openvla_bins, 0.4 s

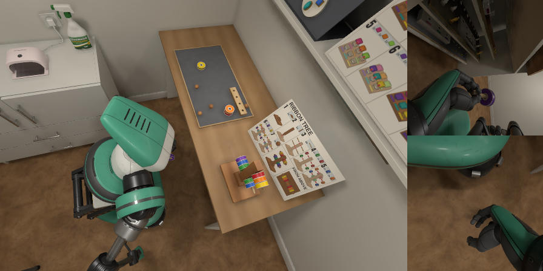R -475 795 1275, -59 67 44, 48 -15 87, 30, tips 15 24 125, 24 69 126, 6 69 125, -10 40 66, -21 39 59. L -235 99 1372, 4 79 -61, -83 -31 -46, 0, tips 17 -41 123, 24 -54 125, 5 -55 124, -10 -43 56, -22 -42 51. Base. Camera 1783, 13 -42 -90

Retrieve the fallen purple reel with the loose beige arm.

129 127 126 128 128 128 79 128 128 128 128 128 128 128 128 128 128 128 128 128 128 128 129 127 125 129 128 128 0 128 128 128 128 128 128 128 128 128 128 128 128 128 128 128 128 128 128
